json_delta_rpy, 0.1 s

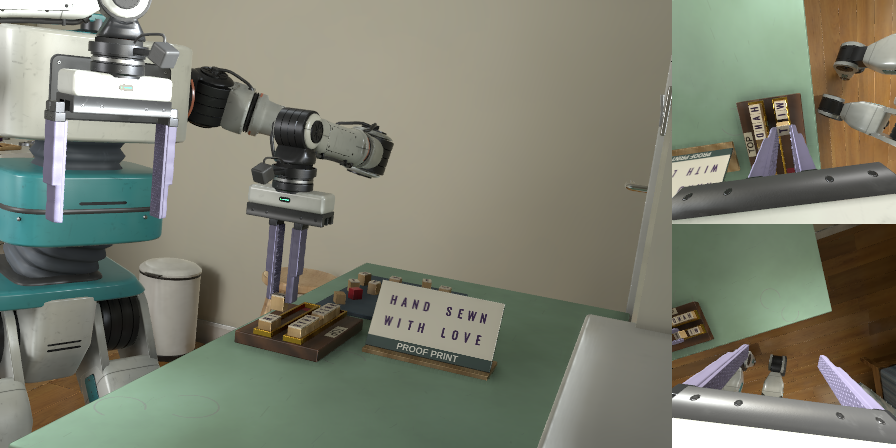R 417 -141 227, 0 0 -100, 0 -100 0, 128. L 375 190 75, 0 0 -100, -90 -43 0, 21. Base. Camera 1331 -632 418, -71 68 -17, 68 73 11

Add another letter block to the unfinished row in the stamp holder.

{"left": {"position": {"x": 0.1, "y": 0.4, "z": -2.1}, "grip": 0.00}}
